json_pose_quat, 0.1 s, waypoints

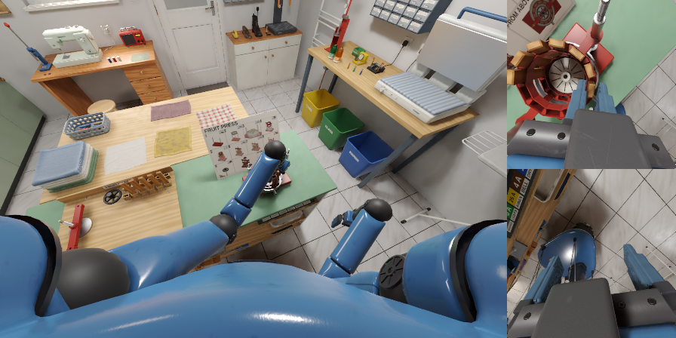R 300 -400 950, 0 0 -100, -34 -94 0, 94. L 553 -117 1033, 29 -20 -94, -58 -81 0, 19. Base. Camera 101 1 1704, 56 1 -83, 1 -100 0
{"right": {"position": [0.300, -0.400, 0.950], "rotation": [0.001, -0.985, 0.174, 0.001], "gripper": 0.094}, "left": {"position": [0.553, -0.117, 1.033], "rotation": [0.053, 0.937, -0.300, 0.169], "gripper": 0.019}, "base": [0.000, 0.000, 0.000]}

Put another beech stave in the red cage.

{"right": {"rotation": [0.002, -0.986, 0.169, -0.001]}, "left": {"position": [0.552, -0.112, 1.044], "rotation": [0.054, 0.938, -0.300, 0.165]}}
